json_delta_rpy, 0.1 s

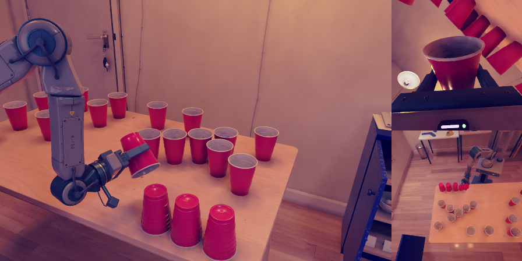R 559 -165 161, 99 9 6, -2 67 -74, 73. Base. Camera 133 -866 620, 62 66 -43, 74 -67 3

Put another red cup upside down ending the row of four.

{"arm": {"position": {"x": -12.5, "y": -4.6, "z": -6.9}, "rotation": {"roll": 8.9, "pitch": 0.9, "yaw": 4.5}, "grip": 0.65}}
